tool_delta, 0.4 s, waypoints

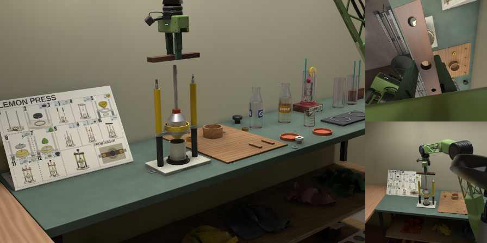R -32 169 1443, 0 100 0, -59 0 81, 34. Base. Camera 536, -1 25 97, 100 3 0

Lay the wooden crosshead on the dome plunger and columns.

R500500537500500500490 B500500500
